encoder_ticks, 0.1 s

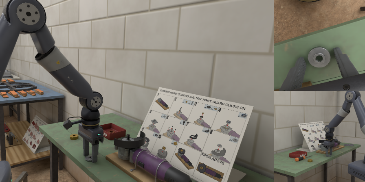R joints -21 36 100 0 43 -3, 436 142 15, 1 0 -100, -40 92 0, 53. Torso joints 453. Camera 348 -617 411, 32 93 -17, 95 -32 6
1814,2454,3191,2050,2541,2012,53,453

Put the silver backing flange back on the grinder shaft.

1815,2456,3192,2050,2536,2011,53,453
